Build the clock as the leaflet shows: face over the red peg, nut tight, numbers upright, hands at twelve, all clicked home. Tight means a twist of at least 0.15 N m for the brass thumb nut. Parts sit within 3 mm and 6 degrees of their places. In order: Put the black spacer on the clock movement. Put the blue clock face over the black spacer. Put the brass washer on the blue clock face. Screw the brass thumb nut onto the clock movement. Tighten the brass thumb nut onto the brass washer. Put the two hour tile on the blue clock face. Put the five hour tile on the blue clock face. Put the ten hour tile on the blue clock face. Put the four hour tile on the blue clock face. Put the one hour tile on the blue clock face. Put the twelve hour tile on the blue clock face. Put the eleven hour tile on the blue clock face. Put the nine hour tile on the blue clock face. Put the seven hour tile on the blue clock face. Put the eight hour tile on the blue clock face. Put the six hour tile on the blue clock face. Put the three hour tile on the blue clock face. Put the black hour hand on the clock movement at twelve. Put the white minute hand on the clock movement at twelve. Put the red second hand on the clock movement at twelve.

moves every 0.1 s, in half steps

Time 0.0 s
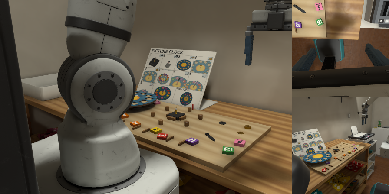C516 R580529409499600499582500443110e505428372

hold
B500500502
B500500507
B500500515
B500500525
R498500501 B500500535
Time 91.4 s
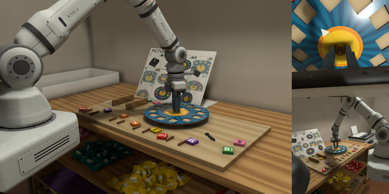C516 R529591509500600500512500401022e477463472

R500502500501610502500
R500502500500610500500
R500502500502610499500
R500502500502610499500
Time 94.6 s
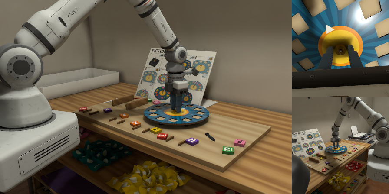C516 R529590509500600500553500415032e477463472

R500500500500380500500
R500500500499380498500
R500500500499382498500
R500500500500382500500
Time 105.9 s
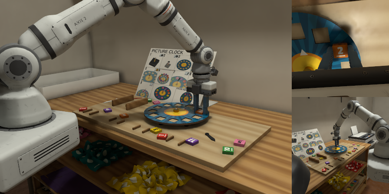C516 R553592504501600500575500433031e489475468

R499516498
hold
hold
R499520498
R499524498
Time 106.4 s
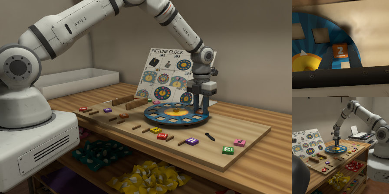C516 R553592504500600500575500433031e489475468

hold
R499526498
hold
hold
R499514498
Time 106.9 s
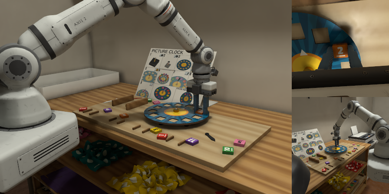C516 R553592504500600500575500433031e489475468

R499504498500500500511
R499500498
hold
hold
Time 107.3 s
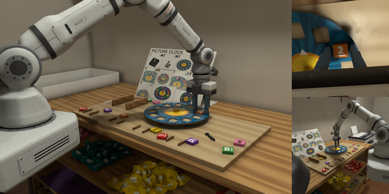C516 R553592504500600500575500433042e489475468

hold
hold
R500490500500498500500
R499482498500498500460
R499484498500498500460
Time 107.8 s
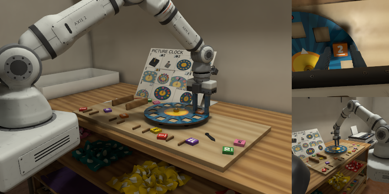C516 R553590504500600500575500434042e488474468

R499494498500500500460
R500500500500500500464
hold
hold
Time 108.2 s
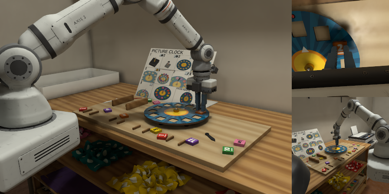C516 R553589504500600500575500434009e488473468

hold
hold
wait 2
R500502500
R500506500
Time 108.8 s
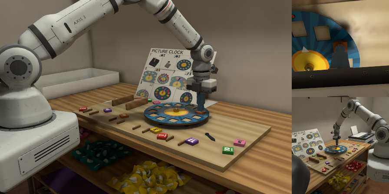C516 R553589504500600500575500434000e488473468

R500510500
R500512500
R500514500
R500518500
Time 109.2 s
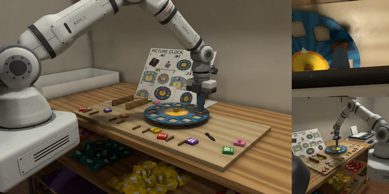C516 R553590504500600500575500434000e489474468

hold
hold
R500508500
R500502500
R500506500
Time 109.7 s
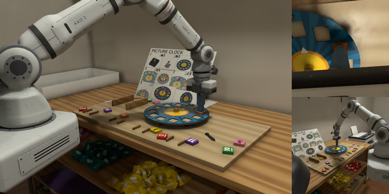C516 R553590504500600500575500434000e489474468

R500514500
R500522500
R500528500
R500530500
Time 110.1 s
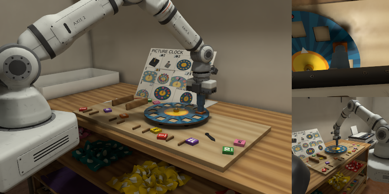C516 R553590504500600500575500434000e489474468

hold
hold
R500518500
R500506500
R500498500
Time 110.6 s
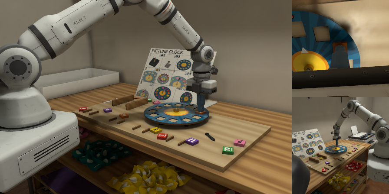C516 R553590504500600500575500434000e489474468

R500492500
R500490500
hold
hold
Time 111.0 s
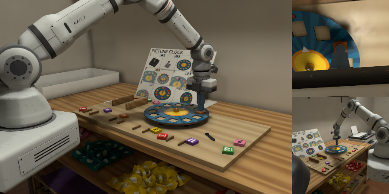C516 R553589504500600500575500434000e488473468

hold
R499500498500500500540
R499500498500500500540
R500500500500500500540
R500500500500500500538
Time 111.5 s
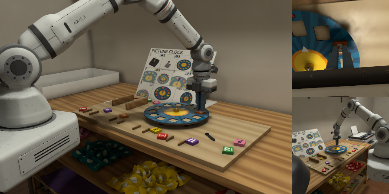C516 R553589504500600500575500434013e488473467

hold
hold
hold
hold
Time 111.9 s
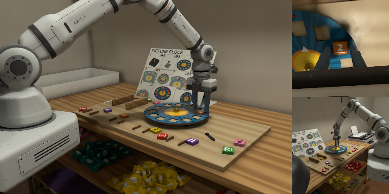C516 R553589504500600500575500434042e488473467

R500502500
R500508500
R500512500
R500510500
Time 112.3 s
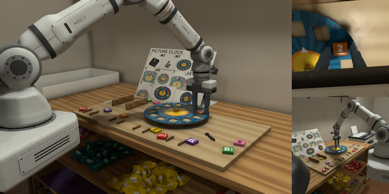C516 R553590504500600500575500434042e489474468

R500506500
hold
hold
R500498500500500500479
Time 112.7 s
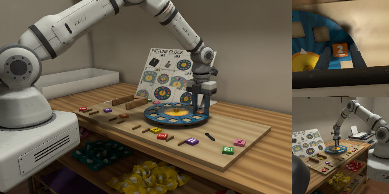C516 R553591504500600500575500434042e489474468

hold
hold
R500500500
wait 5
R500498500
hold
hold
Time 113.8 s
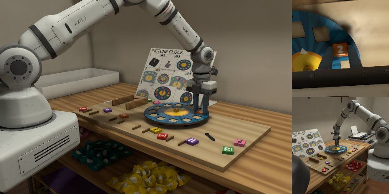C516 R553591504500600500575500434031e489474468

hold
hold
hold
R500500500
R500500500500500500511
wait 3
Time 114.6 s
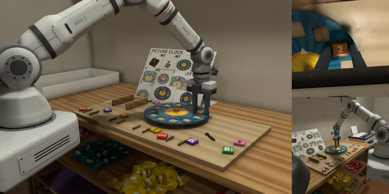C516 R553591504500600500575500434042e489474468

hold
hold
R499478498
R503458489500506500500
R515454456500528500500
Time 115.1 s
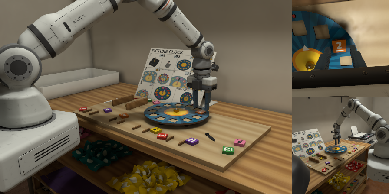C516 R554586502500600500573500431042e488472467

R528466418500552500500
R539482392500568500500
R540494382500574500500
R541500379501578502500
